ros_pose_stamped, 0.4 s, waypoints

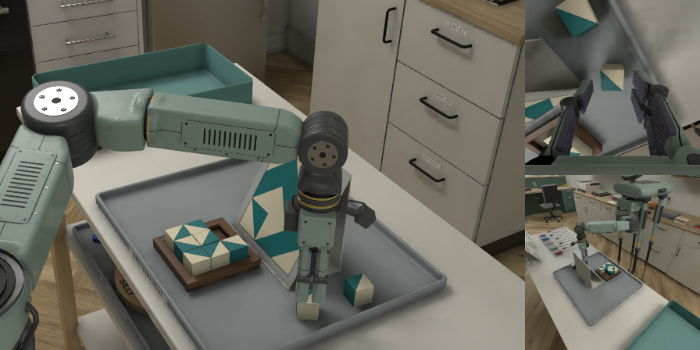R 725 129 76, 0 0 -100, -51 -86 0, 52. Base. Camera 224 -618 828, 41 74 -53, 89 -46 4
pose: {position: {x: 0.7251, y: 0.1291, z: 0.0761}, orientation: {x: -0.965, y: 0.264, z: 0.000, w: 0.000}}
gripper: {position: 0.0523}
base: {forward: 0.0000, left: 0.0000, turn_left: 0.000}

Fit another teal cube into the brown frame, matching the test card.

pose: {position: {x: 0.7251, y: 0.1293, z: 0.0607}, orientation: {x: -0.964, y: 0.266, z: 0.000, w: 0.000}}
